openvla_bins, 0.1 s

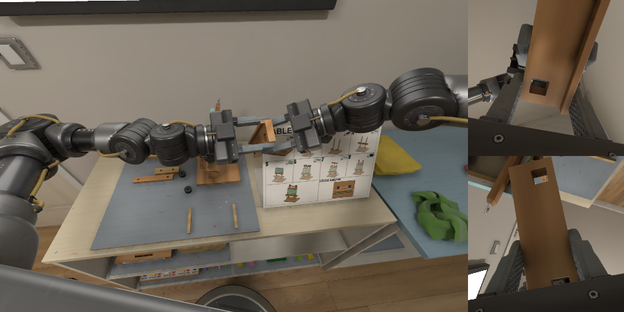R 77 -43 447, -86 24 45, 16 96 -21, 50. L 72 -52 402, 98 -13 13, -15 -96 22, 50. Camera 1381, 0 -68 -73

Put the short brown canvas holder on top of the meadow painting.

128 128 128 128 128 128 93 128 128 128 128 128 128 151
